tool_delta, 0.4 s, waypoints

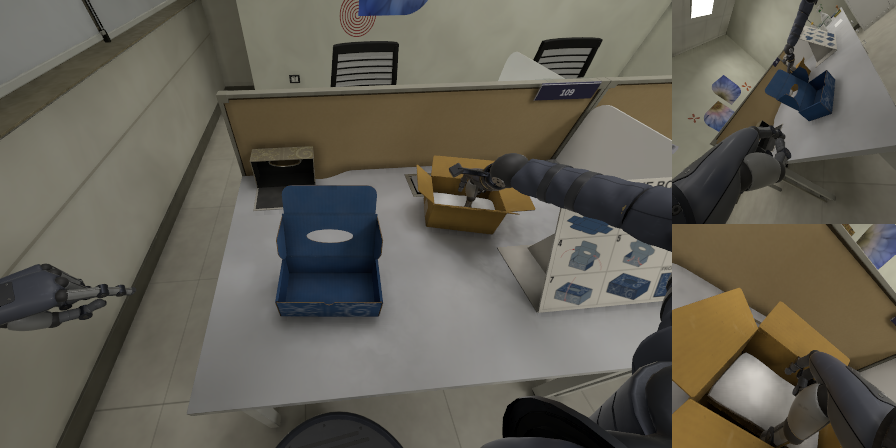R 374 538 582, 1 100 5, 16 -5 99, 59, tips 15 -4 124, 15 97 126, 6 44 75, -10 40 66, -21 39 59. L -407 429 195, 13 94 32, -78 30 -56, 0, tips 33 -78 94, 29 -110 121, 5 -40 64, -10 -38 59, -22 -37 54. Base. Head -12 48. Camera 606, 0 74 67, 100 0 0

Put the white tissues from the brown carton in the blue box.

R500501502500500500501t500500500i500500500m500500500r500500500l500500500 L500500500t500500500i500500500m500500500r500501500l501500501 B500500500 E499500
